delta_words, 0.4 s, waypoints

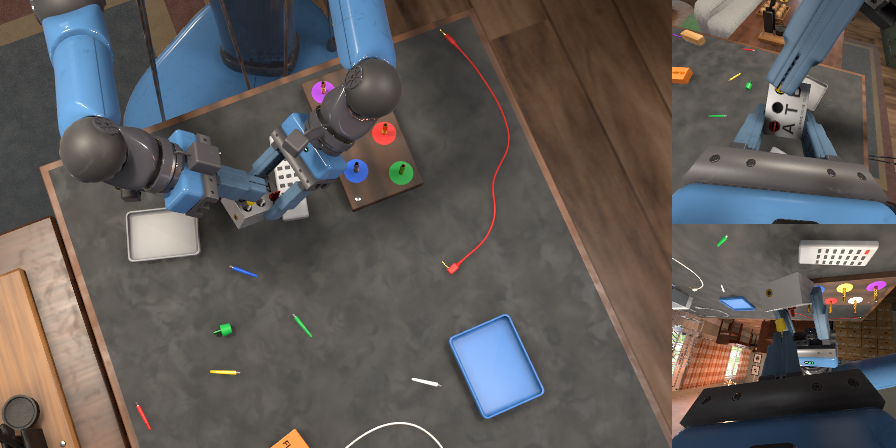R -111 1083 291, 76 64 -4, -19 28 94, 0. L -101 1149 300, -66 58 -48, -53 9 84, 50. Base. Camera 1293, 0 98 22, 100 0 0

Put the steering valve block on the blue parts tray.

R left 3 down 6 near 2 tipaway 0 close 1 L right 0 tipaway 0 close 10 B500500500
